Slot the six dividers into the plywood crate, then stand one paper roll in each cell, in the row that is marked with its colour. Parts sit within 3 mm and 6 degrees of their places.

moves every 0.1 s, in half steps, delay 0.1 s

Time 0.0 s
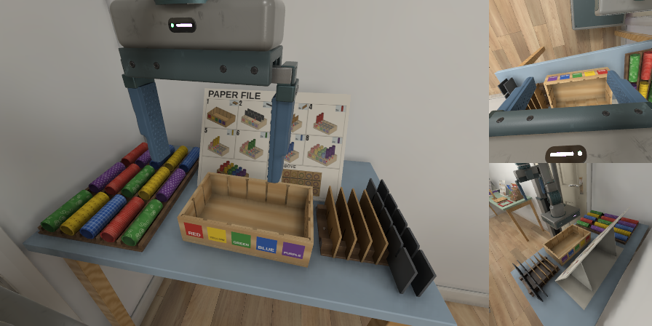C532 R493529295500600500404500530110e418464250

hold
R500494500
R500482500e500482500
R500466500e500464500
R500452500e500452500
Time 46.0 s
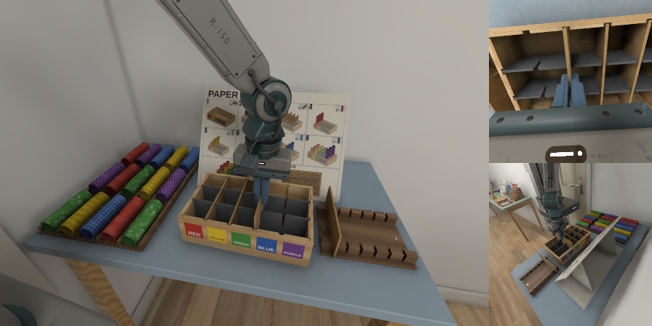C532 R509587344500600500403500523003e455466319

R500528500
R500518500
R500510500
hold
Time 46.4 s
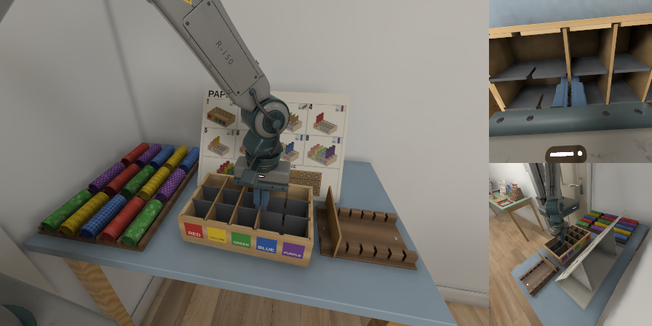C532 R509593344500600500403500523003e457468321

R500502500
hold
hold
R500500500500500500515
hold
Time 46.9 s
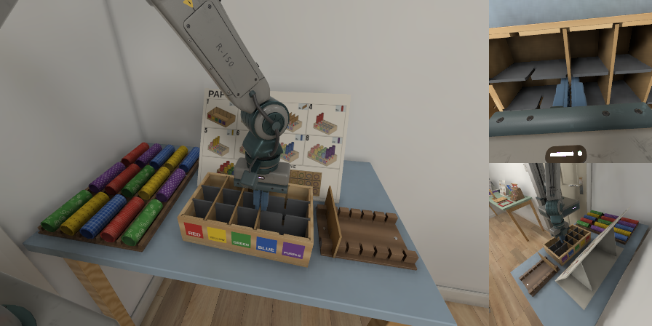C532 R509593344500600500403500523008e457468321

hold
hold
R500494500
R500484500
R502468499
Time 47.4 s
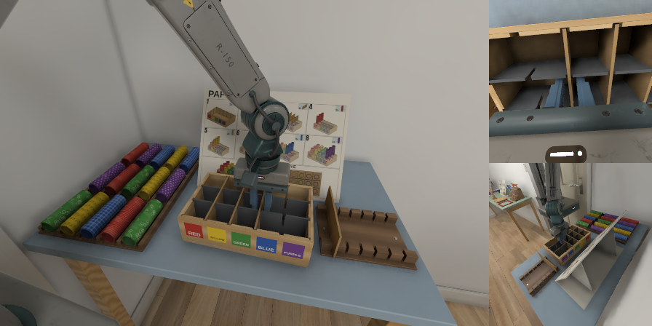C532 R509592344500600500403500523018e457467320

R502454499
R514446498
R537448497e499492490
R569462494498498501500e523508499
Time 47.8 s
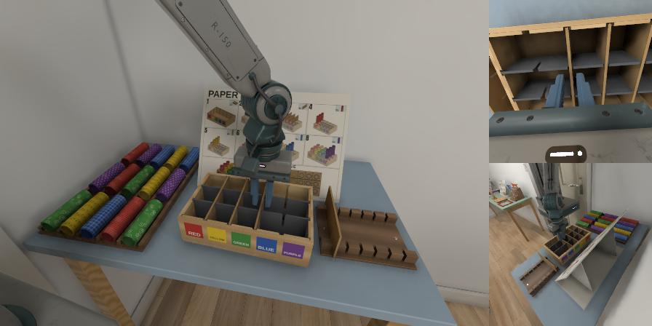C532 R513582344500600500403500523018e454464317

R596480492498496501500e549526505
R614496489500496500500e569542507
R619506488500496500500e575552507
R610510490500496500500e573554506
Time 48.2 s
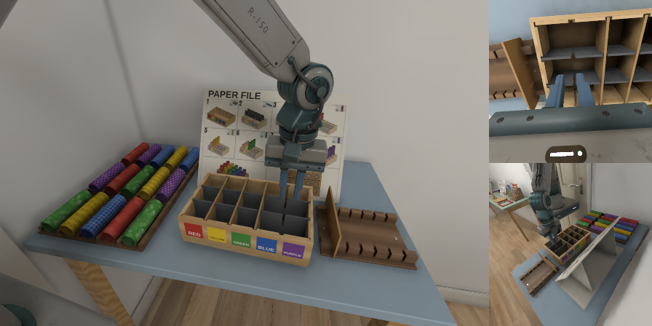C532 R531579342500600499402500520018e466471318

R596512492500496500500e565550502
R573510493e550540500
R549506495502498499500e531526500
R524502498
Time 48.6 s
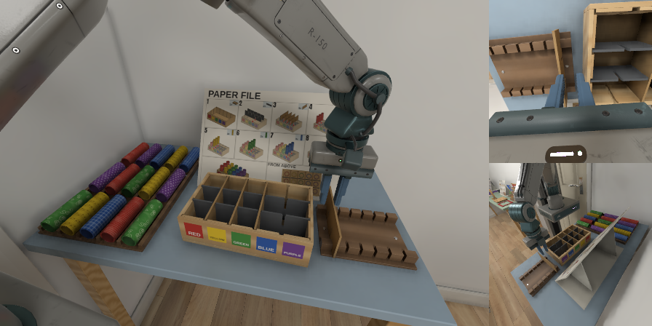C532 R549582340499600499402499518018e477479318

R510500499
hold
hold
hold
R500506500
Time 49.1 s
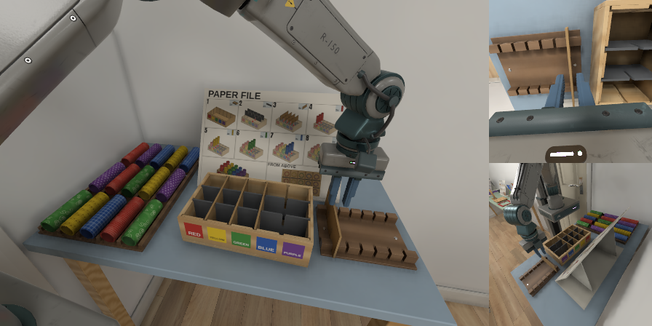C532 R551582340500600499402500518018e478480318

R501514502
R500528503
R500536503
R498542501
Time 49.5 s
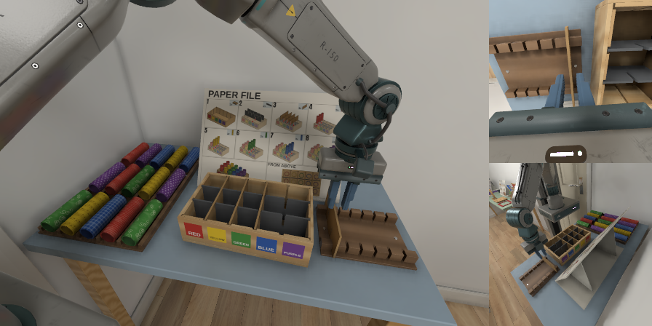C532 R551588340500600499402500518018e479482319

R500540500
R500532500
R500520500
R500510500
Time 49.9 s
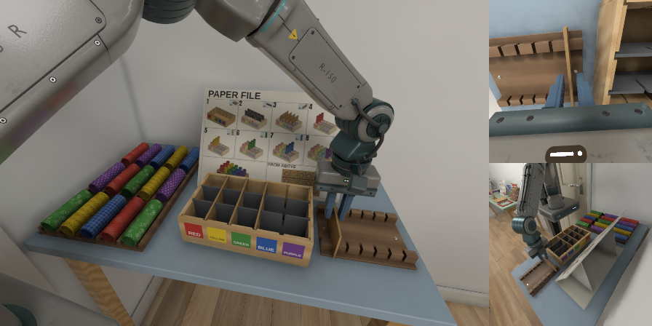C532 R551593340500600499402500518018e481486320

hold
hold
hold
R500498500500500500482
hold
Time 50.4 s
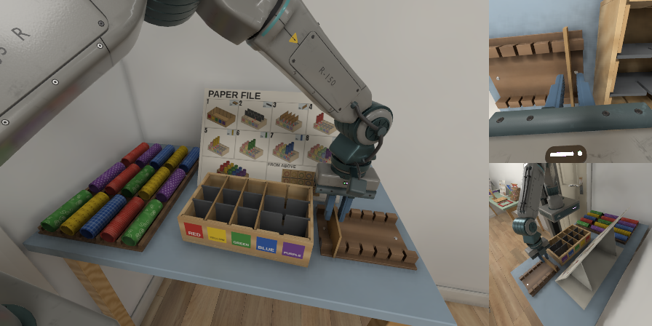C532 R551594340500600499402500518016e481486320

R500500500
hold
R500494500
R500484500
R498462501
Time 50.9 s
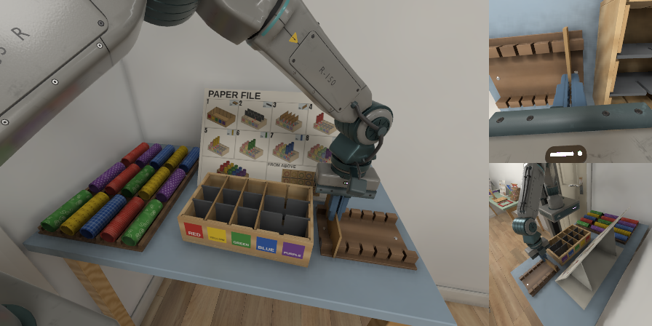C532 R551593340500600499402500518003e481485320

R497438500
R487422500500502500500
R469416500500504500500
R442428503500506500500
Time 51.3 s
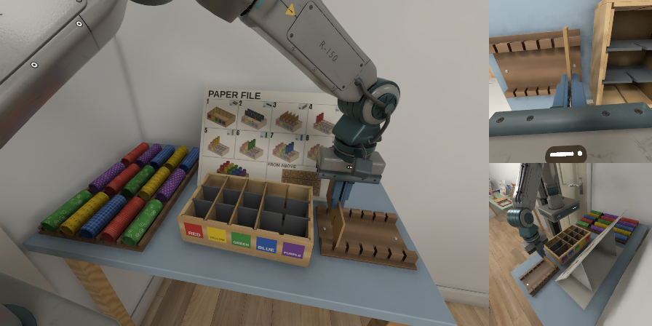C532 R549580340500600500402500519003e475477317

R413448503498506501500
R400472504498504501500e425446493
R403492504498504501500
R423504503
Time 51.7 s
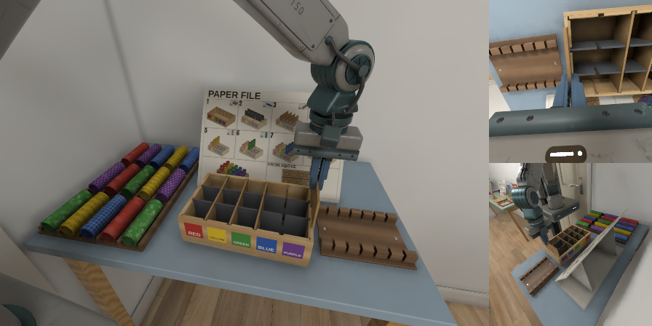C532 R532571341500600499402500522003e461466315

R449506502
R473504499
hold
hold
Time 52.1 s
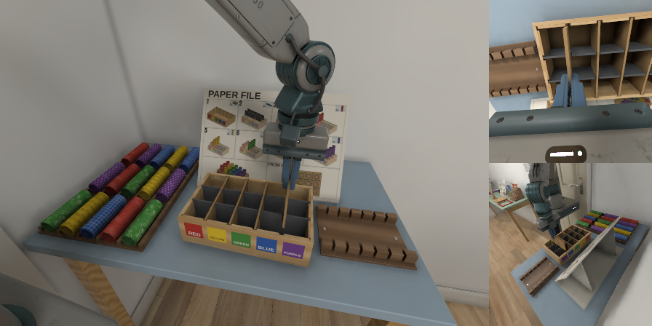C532 R523572342499600499403500523003e457463314

hold
R500506497
R499510496
R499516496
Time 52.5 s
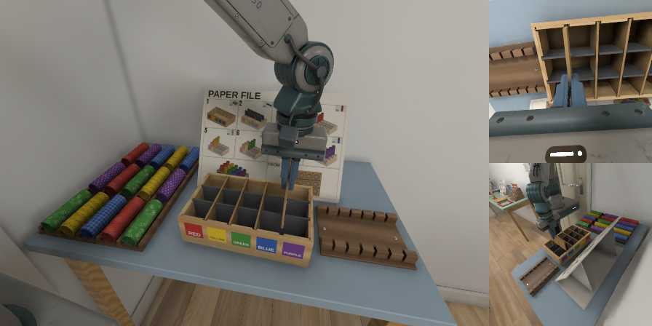C532 R523573341499600499403500523003e457463315

R499520498
R500522500
R501524502502500499500
R500530500
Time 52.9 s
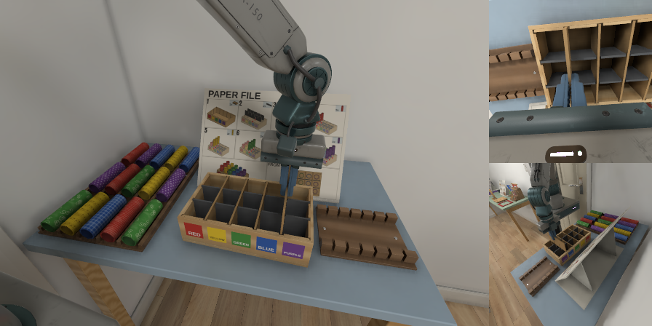C532 R523577341500600499403500523003e459465316

R498538501
R500544500
R500548500
R500546500
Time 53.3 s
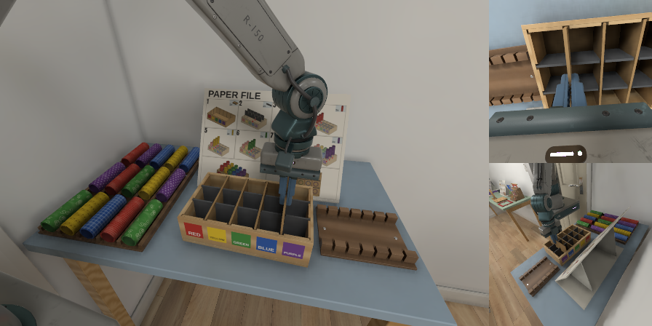C532 R523585341500600499403500523003e462468318

R500540500
R500528500
R500518500
R500510500
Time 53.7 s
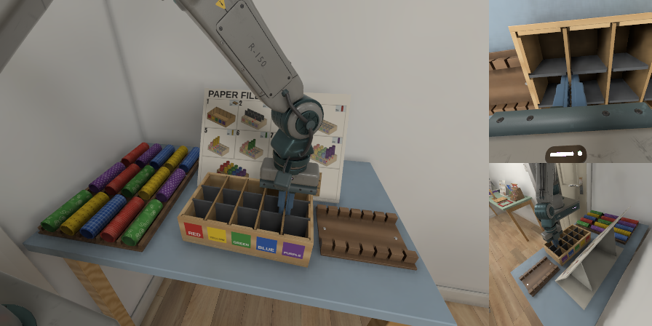C532 R523592341500600500403500523003e465472320

R500506500
hold
hold
R500500500
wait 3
R500500500500500500540
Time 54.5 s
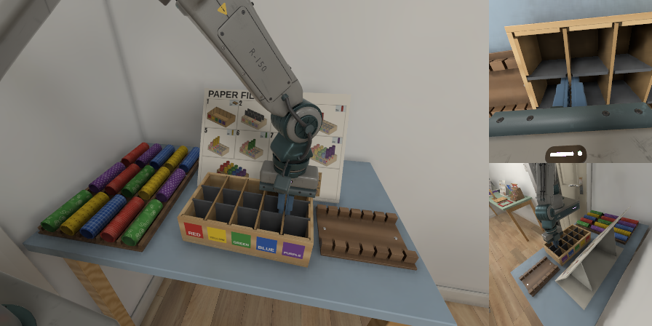C532 R523593341500600500403500523003e465472320

R500500500500500500540
R500500500500500500520
hold
R500496500
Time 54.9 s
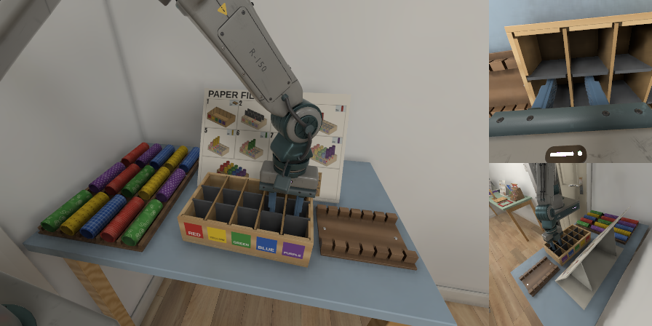C532 R523593341500600499403500523044e465472320

R500486500
R500466500
R496442501
R484422506
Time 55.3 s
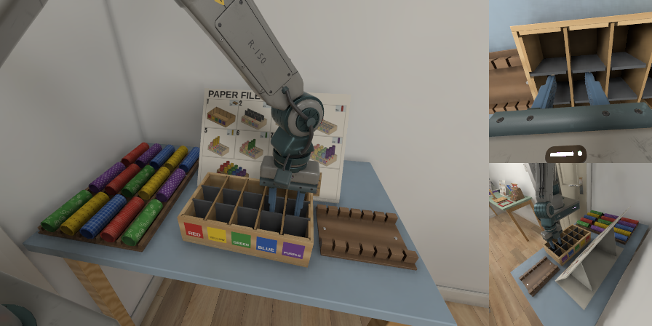C532 R522585341500600500403500523044e462469318

R459414514503500500500
R429420524504498499500
R400438533507498499500
R382462541507498499500
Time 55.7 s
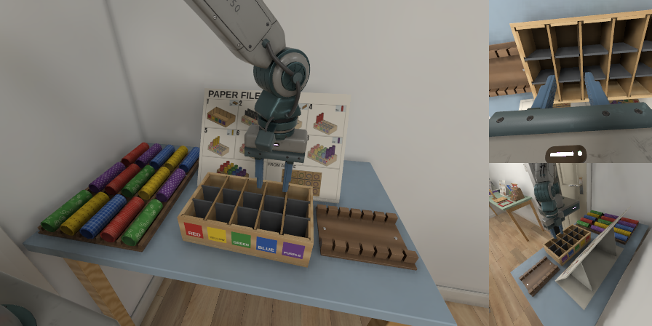C532 R510571346501600503402500522044e449458311

R373486543507498499500
R372506544507498499500
R373522543507498499500
R376536543507498499500
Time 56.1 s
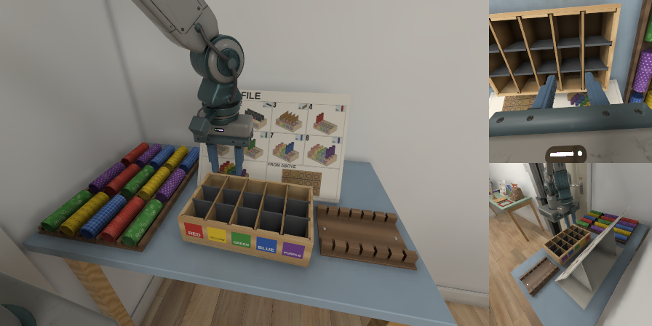C532 R484571355502600508402500521044e437452306

R379546543510496499500e456502516
R379552543510496499500
R383556539507498499500
R391556536507498499500
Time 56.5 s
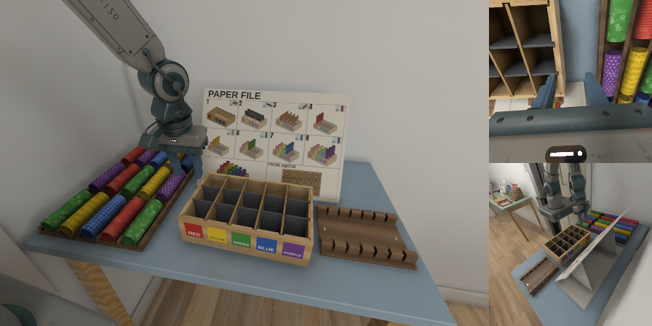C532 R460581364503599514402500519044e428454311

R405552531
R426542524
R449528517
R471516509503500500500
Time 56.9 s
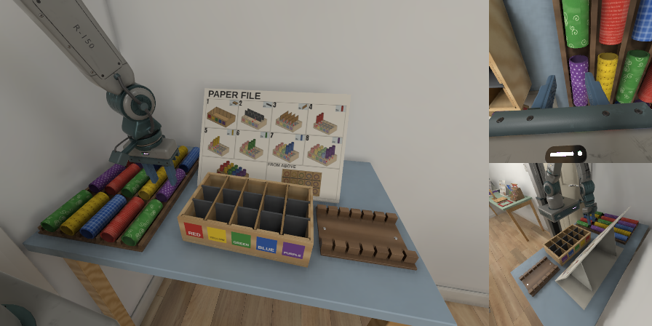C532 R444590369503599516402500518044e422458318

R487506503
hold
R501500502
hold
hold
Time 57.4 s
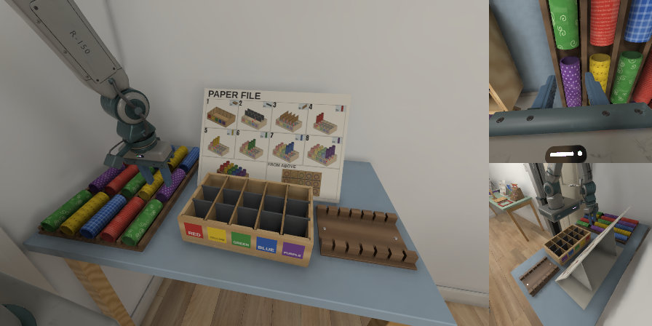C532 R443591370503599517402500518044e422458319

hold
R500498500
Re495504494
Re494508490
Re494510487
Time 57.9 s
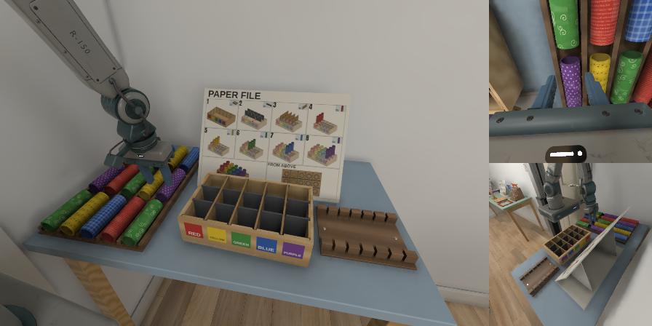C532 R443591370503599517402500518044e421459318

Re493510485
Re491512484
Re492514481
Re492516478
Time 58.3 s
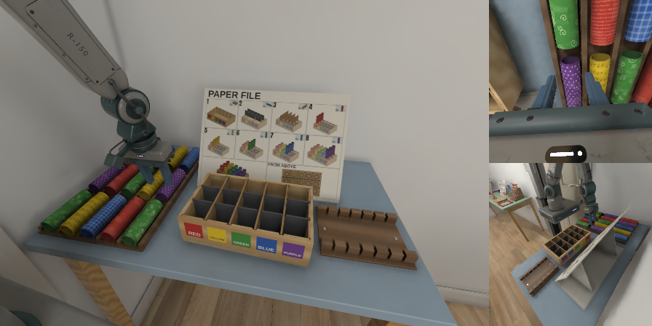C532 R443591370503599517402500518044e420461314

R500498500e492518475
Re494520474
Re492522472
Re494524471
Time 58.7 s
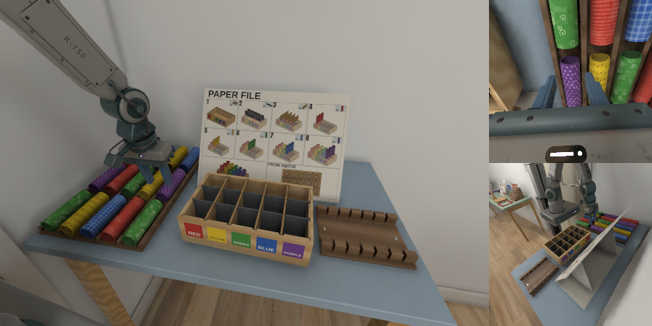C532 R443591370503599517402500518044e418465309

R500500500e495528470
Re497530469
Re498530467
Re500530469
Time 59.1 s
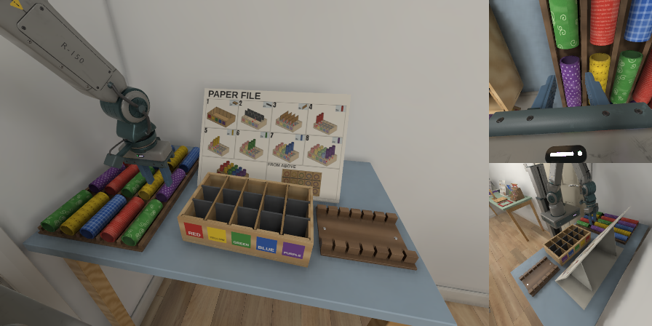C532 R443591370503599517402500518044e418470303

Re501530470
Re502532472
R498500501e504532470
Re504534470
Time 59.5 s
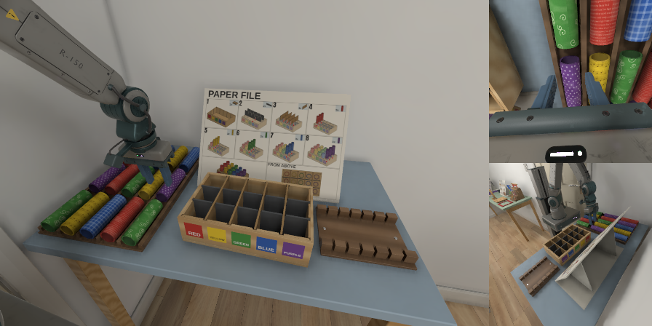C532 R443591370503599517402500519044e418477296

Re507534471
Re505536472
Re506536474
Re506536474
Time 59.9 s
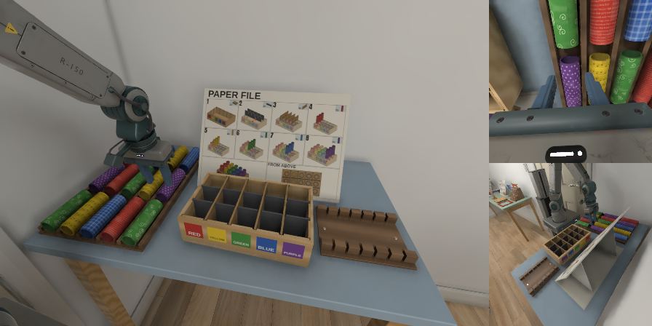C532 R443591370503599517402500519044e419484291

Re508536475
Re507538478
Re507538478
Re507538478
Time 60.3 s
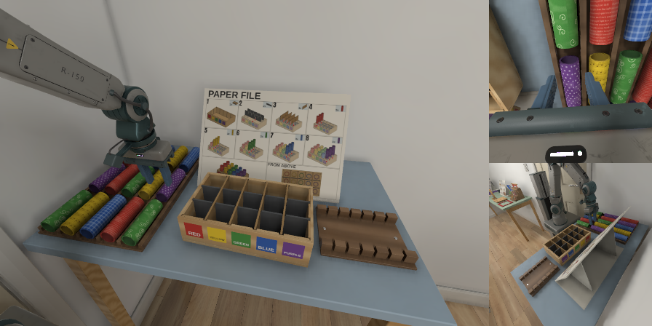C532 R443591370503599517402500519044e420491285

Re509540479
Re507540481
Re506540482
R498500501e507540484
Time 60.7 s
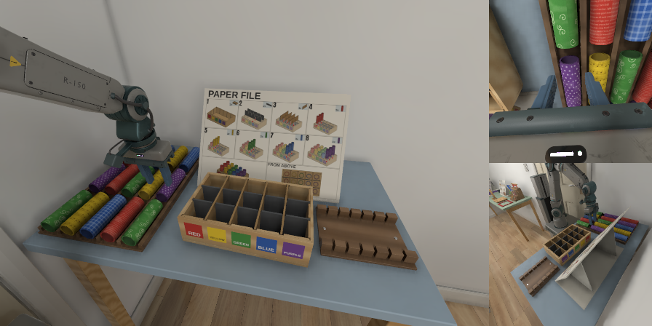C532 R443591369503599517402500519044e422499281

Re505542485
Re505542485
Re505536488
Re503528492
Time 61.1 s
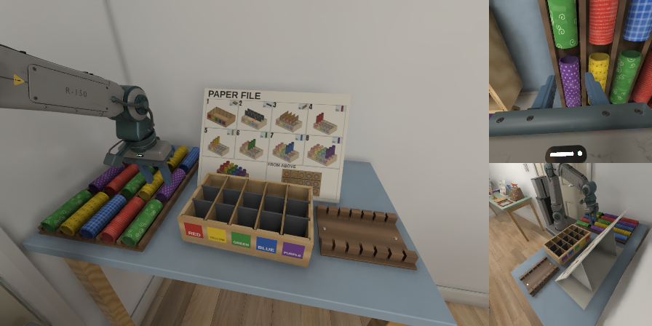C532 R442591370503599517402500519044e423507278

R500502500e503522495
R500502500498498501500e502520496
Re502518496
hold
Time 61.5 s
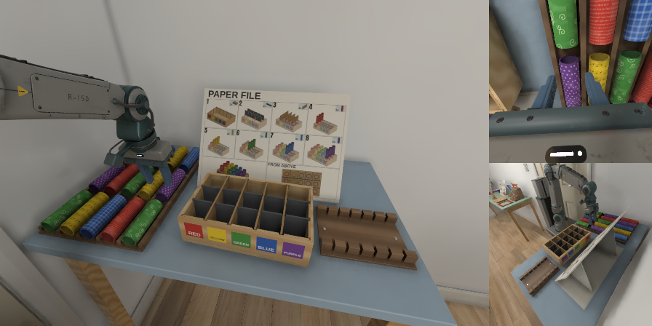C532 R443591370503599516402500518044e423511277

R500502500e502510496
Re500508497
hold
hold
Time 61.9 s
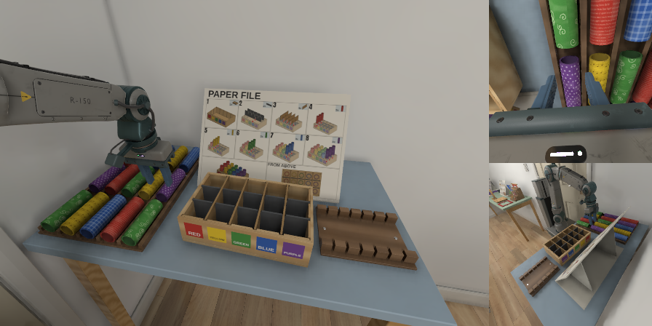C532 R443591370503599516402500518044e424513276

hold
R500502500511500498500
R500502497523500496500
R500500494527500495500
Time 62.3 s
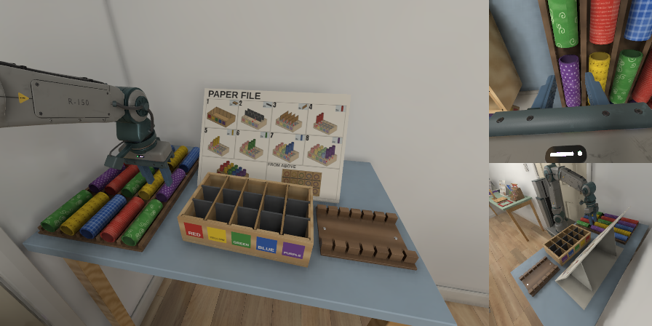C532 R443591370504597523402500518044e425512272

R502502496525500495500
R500502500516500497500
hold
R500500500
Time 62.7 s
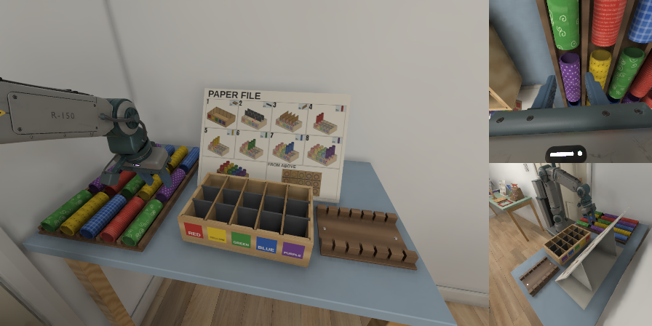C532 R443592369506594535402500518044e427512265

hold
hold
hold
R500506503
R502512506
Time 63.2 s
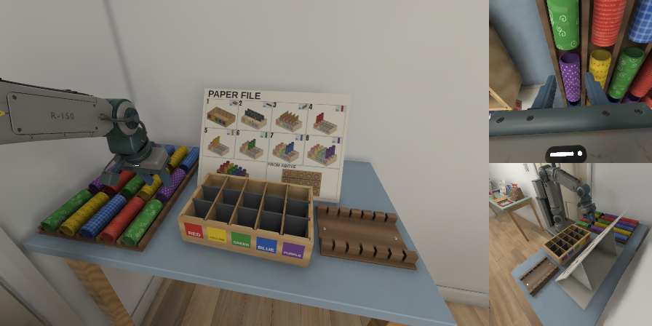C532 R443592369506594535402500518044e427512265

R503524513
R503532516502502499500
R502538517
R502538514
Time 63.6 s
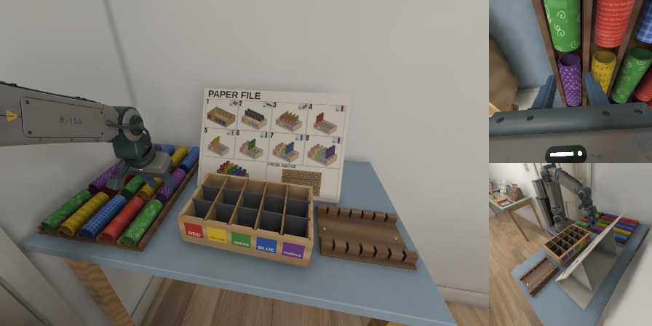C532 R443599372507593535402501519044e426512270

R503530510
R501520507
R501508504
hold
